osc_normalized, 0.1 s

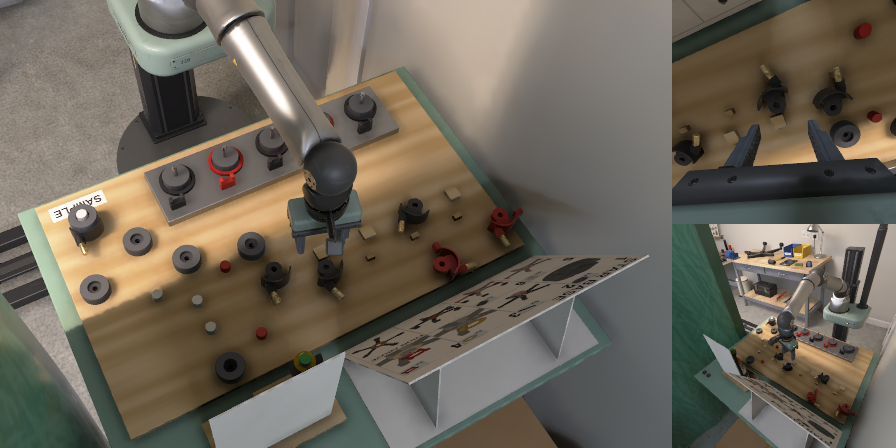R 716 -14 887, -1 0 -100, -27 -96 0, 59. Camera 1214 -358 1988, -41 30 -86, 49 87 7

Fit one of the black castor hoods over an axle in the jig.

[0.023, 0.018, -0.047, 0.006, 0.000, -0.006, -0.08]
